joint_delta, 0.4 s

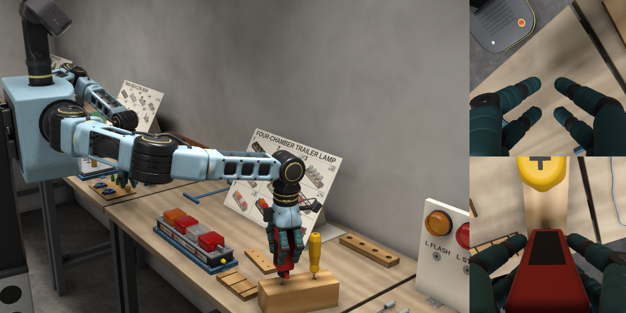R joints 84 70 -94 66 -88 80 -83, 485 -539 1019, 0 0 -100, -20 -98 0, 40, tips 18 -29 131, 19 27 131, -19 27 131, -19 -28 131. L joints 92 62 -118 133 -107 71 132, 332 204 972, 0 0 -100, 52 85 0, 13, tips 18 14 131, 19 -15 131, -19 -14 131, -19 15 131. Torso joints 820. Base. Camera -158 -1502 1666, 44 83 -33, 88 -47 -1

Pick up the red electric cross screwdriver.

R522508509511493529504480t500539481i500449466m500449466r500552466 L500502500502499500500499t500501500i500500500m500500500r500499500 B500500500
